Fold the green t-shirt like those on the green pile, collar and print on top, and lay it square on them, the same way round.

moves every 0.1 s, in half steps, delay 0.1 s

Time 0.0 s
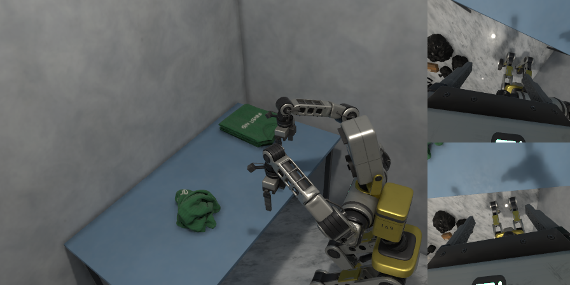C537 R549768574500600500552500585110e616740584 L528764496500600500552500585110e567743446

hold
R500496500 L500496500
R500486500e500486500 L500486500e500486500
R500474500e500470500 L500472500e499472498
R500460500e500460500 L500462500e500460500
R500450500e498460499 L500452500e501456504
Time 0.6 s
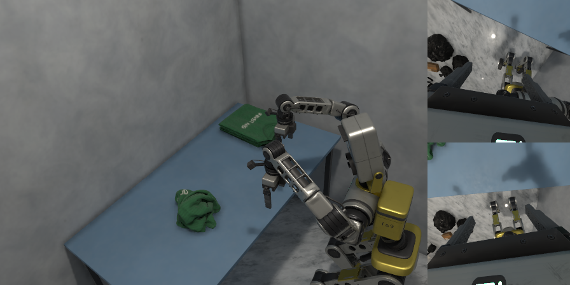C537 R549764574500600500552500585110e616737584 L528759496500600500552500585110e567740446

R500448500e495460497 L500448500e501454504
R500456500e498460499 L500454500e501458502
R500460500e500460500 L500460500e500460500
R500460500e500460500 L500462500e500460500
R500460500e500460500 L500460500e500460500
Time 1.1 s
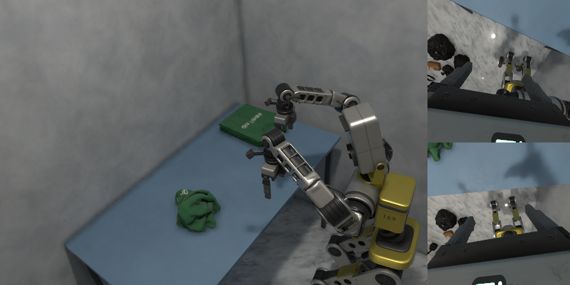C537 R549751574500600500552500585110e615726584 L528747496500600500552500585110e567728447

R500462500e500460500 L500460500e500460500
R500462500e501460502 L500462500e499460498
R500458500e500460500 L500460500e500460500
R500460500e500460500 L500460500e500460500
R500462500e500460500 L500460500e500460500
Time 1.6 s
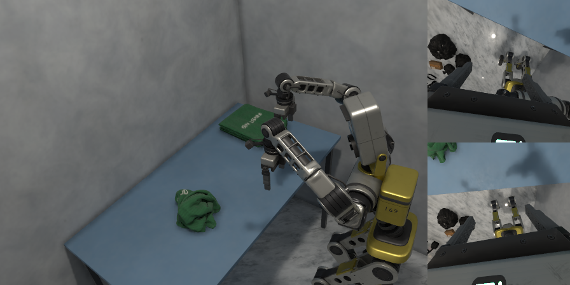C537 R549740574500600500552500585110e615715584 L528735496500600500552500585110e567717447

R500464500e502458501 L500464500e499462498
R500474500e507456504 L500474500e498464492
R500488500e505472505 L500488500e498480494
R500496500
hold
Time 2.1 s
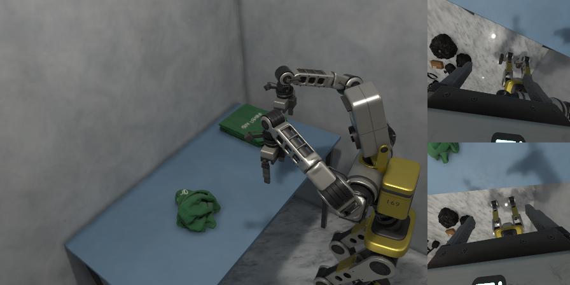C537 R549733574500600500552500585110e616704585 L528729496500600500552500585110e567708445

hold
hold
R510510535501502502500e517498537 L483510513501502502500e483506505
R520522569503502503500e533498574 L466520526504502505500e467512509
R523526587504502505500e539502580 L457524533504502507500
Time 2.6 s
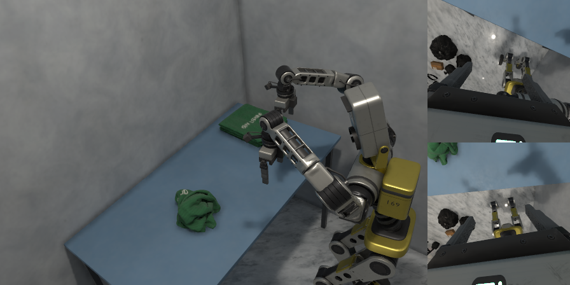C537 R551735579499600501553500585110e617704587 L526730497499600501553500585110e566709446

R522524583504504505500e538508574 L459524530504504507500
R522522579504504505500 L460524528505504505500e470510513
R523524581504504505500 L459524530505504505500e464516512
R522524583504504505500e537516558 L459526530504504507500e470514513
R524524583504502505500e532524562 L461524530504502507500
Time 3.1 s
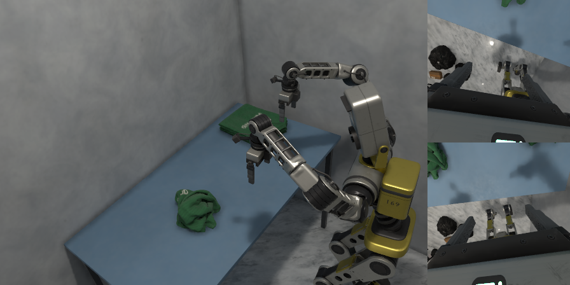C537 R557742601494600504556500583110e628706607 L514737506494600505556500583110e557712449

R524524583505502503500 L461524530504502507500
R523524581505504503500 L459524530504504507500e475510515
R521524579504504505500e531530551 L458524529506504507500e469516515
R523524581504504505500 L459524530505502505500e471516516
R524526583504504505500 L461524532504502505500e472518518
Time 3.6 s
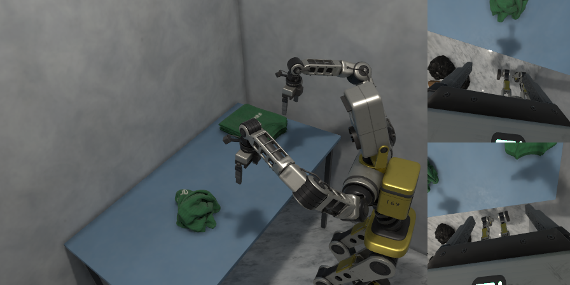C537 R563749624490599507558500581110e637713621 L503744514488599509558499581110e550715454

R523524581504502505500 L461524530504504507500e471520516
R523524581505502503500e525534537 L460524528506504507500e473518516
R521524581505504503500e522540540 L458524529506504507500e474518518
R522526583504504505500e524534533 L459524530504504507500e473520520
R524524583504504505500 L461524530504502507500e476518524
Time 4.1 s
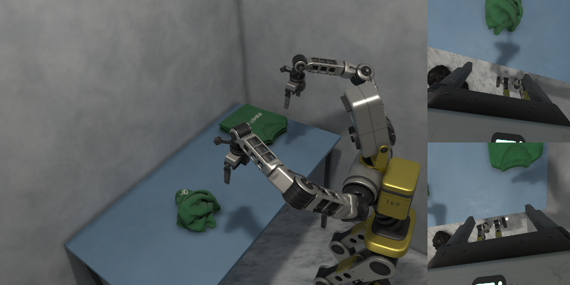C537 R569756646486598511560500580110e645721632 L492751522483598514561500579110e543719459

R523524581504504505500 L461524530504502505500e477520523
R523524581505504505500e518536526 L459524530504504505500e476522524
R522526583505504505500 L459524530504504507500e477520523
R522524577504502505500 L463522529504502507500
R513512546 L478514517503502503500
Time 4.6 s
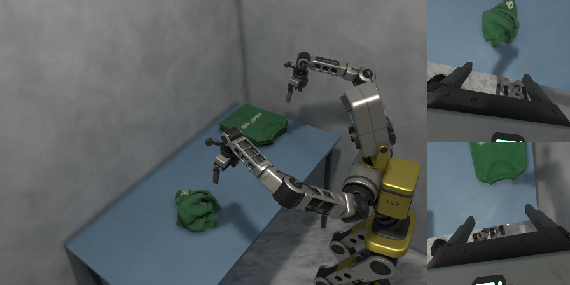C537 R575762669482597515563500578110e650730639 L481757531478596517563500577110e536725466

R504504515
L499500498
hold
hold
B500500505
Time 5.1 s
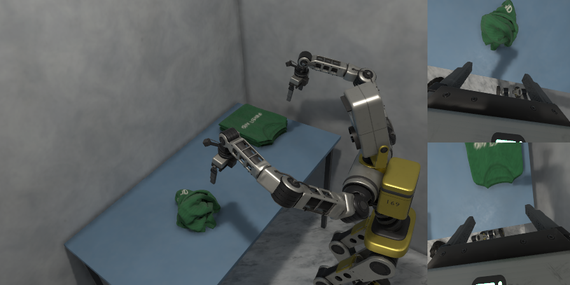C537 R576764673481597516563500578110e651732640 L479758532477596519564500577110e535726467

B500500515
B500500525
R498498499 L499500498 B500500535
R498500499 L499500498 B500500544
B500500553
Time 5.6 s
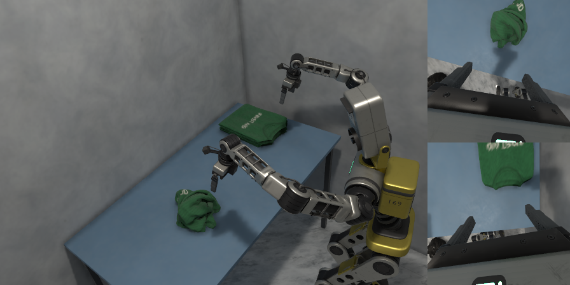C537 R563763667479597514556500583110e642732640 L479758518476596516557500582110e539726461

R499500498 L499500498 B500500560
L501500498 B500500567
L501500498500498500500 B500500572
R499500498 B500500576
B500500578
